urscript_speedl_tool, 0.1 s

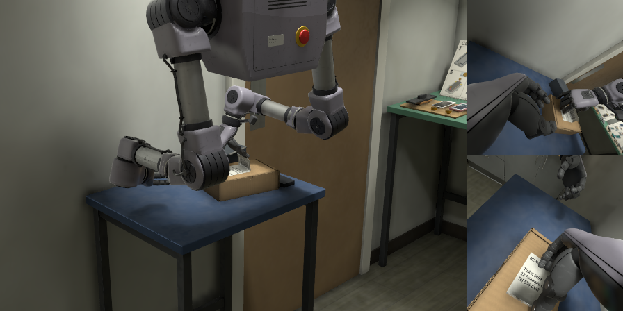R -15 717 1962, 24 96 13, -84 27 -47, 66, tips 9 -28 115, 21 51 123, 5 54 123, -11 52 120, -36 84 109. L -162 655 1804, 88 17 45, 48 -26 -84, 36, tips 15 -21 125, 23 -72 126, 5 -72 125, -13 -72 122, -33 -72 110. Base. Camera 796, 0 33 95, 100 0 0

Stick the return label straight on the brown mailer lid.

speedl(in_tool([0.004, -0.031, -0.004, -0.24, 0.01, 0.00]), a=5) # right
rq_move(70) # right
set_thumb([0.000, 0.000, 0.000]) # right
set_index([0.000, 0.000, 0.000]) # right
set_middle([0.000, -0.012, 0.005]) # right
set_ring([0.000, 0.000, 0.000]) # right
set_little([0.000, 0.000, 0.000]) # right
speedl(in_tool([0.000, 0.000, 0.000, 0.00, 0.00, 0.00]), a=5) # left
rq_move(160) # left
set_thumb([0.000, 0.000, 0.000]) # left
set_index([0.000, 0.000, 0.000]) # left
set_middle([0.000, 0.000, 0.000]) # left
set_ring([0.000, 0.000, 0.000]) # left
set_little([0.000, 0.000, 0.000]) # left
set_base([0.000, 0.000, 0.00])
